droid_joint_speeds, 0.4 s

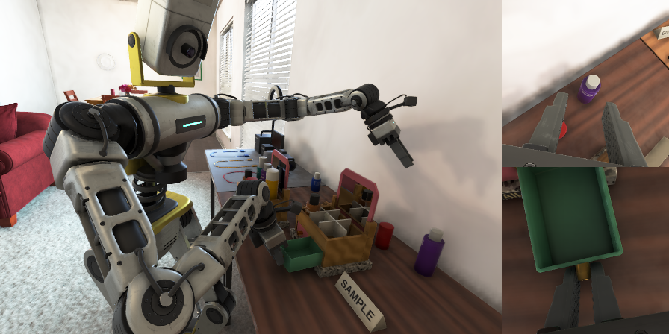R joints 49 21 -79 118 -142 86 45, 347 26 49, 28 27 -92, 68 -73 0, 13. L joints 93 50 -80 89 -109 66 31, 622 253 297, 66 -12 -74, -18 -98 0, 36. Torso joints 401. Base. Camera 459 -486 473, -34 88 -33, 92 38 5

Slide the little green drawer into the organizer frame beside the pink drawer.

[-0.03, -0.08, -0.01, -0.02, -0.08, 0.05, 0.13, 0.93, 0.00, 0.00, 0.00, 0.00, 0.00, 0.00, 0.00, 0.67, 0.000, 0.000, 0.000, 0.000]
